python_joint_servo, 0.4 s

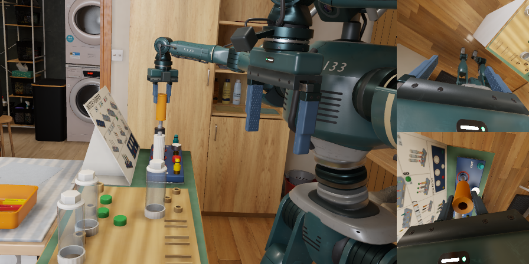R joints 84 107 -80 62 -90 94 -134, 176 -756 239, 0 0 -100, -100 2 0, 40. L joints 140 50 -115 116 123 -90 59, 362 207 374, 0 0 -100, 0 -100 0, 110. Torso joints 478. Base. Camera 713 658 515, -43 -87 -25, -90 43 7
right.servo_j([1.466, 1.870, -1.401, 1.086, -1.577, 1.646, -2.334])
right.gripper.move(0.040)
left.servo_j([2.436, 0.878, -2.015, 2.032, 2.149, -1.578, 1.035])
left.gripper.move(0.110)
torso.move(0.478)
base.move(0.000, 0.000, 0.000)

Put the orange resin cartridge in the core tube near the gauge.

right.servo_j([1.457, 1.879, -1.517, 1.104, -1.519, 1.530, -2.327])
right.gripper.move(0.034)
